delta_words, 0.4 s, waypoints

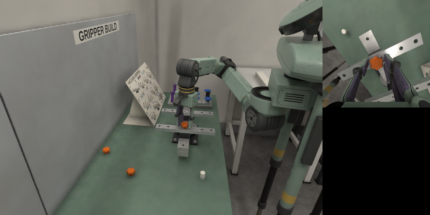R 99 475 791, 0 100 0, -79 0 61, 40. Base. Camera 644, -1 45 89, 100 1 0

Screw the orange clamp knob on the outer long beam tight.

R right 0 ccw 54 B500500500
